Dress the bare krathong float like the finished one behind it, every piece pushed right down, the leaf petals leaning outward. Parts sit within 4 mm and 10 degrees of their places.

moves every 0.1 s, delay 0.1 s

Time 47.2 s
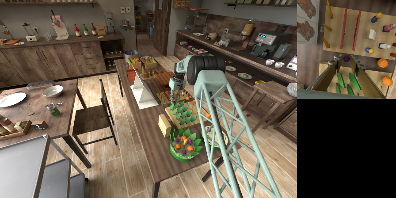C540 R563692472500600500594500533027e558558365

hold
R500489500
R500476500
R501463497
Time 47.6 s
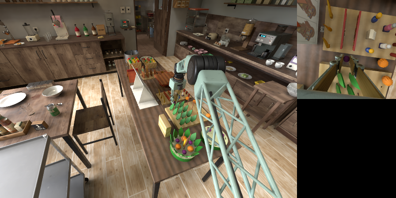C540 R563691472500600500594500533026e558557364

R503459492
R510454480499501500500
R516452467
R522459455499502500500
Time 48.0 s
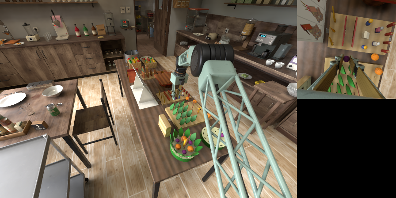C540 R565672466500600501595500532026e560536356

R526468447
R528479442498502500500
R529486440
R530494439498502500500
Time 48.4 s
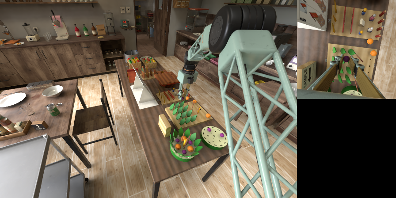C540 R576660445500600502595499530026e566511342

R530498438497502500500
R530501438497502500500
R530505439497502500500
R530507438497502500500
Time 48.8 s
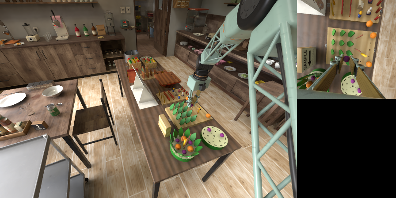C540 R588660420500600502596499528026e573496329

R530509439497502500500
R529512439
R530513440497501500500
R529515440497502500500
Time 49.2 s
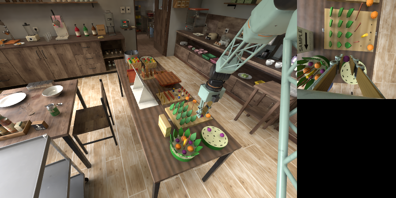C540 R600664395500600502597500525026e582488319

R528516442
R525517448498501499500
R522517457
R515518470498501499500
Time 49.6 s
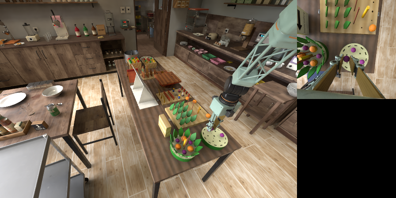C540 R610670373499600502597500524026e590485313

R509520481
R504519492
R502516497
R500510500
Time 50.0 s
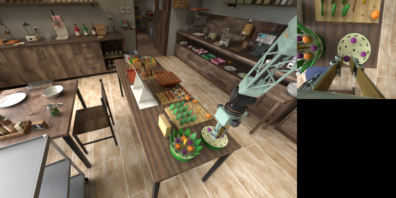C540 R614677366500600501597500523026e594488316

R500505500
hold
R500501500
hold
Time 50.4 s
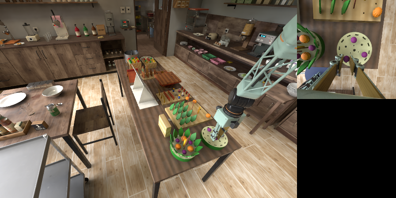C540 R614679366500600500597500523026e594489316

hold
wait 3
R500503500
R499507500
R499510501
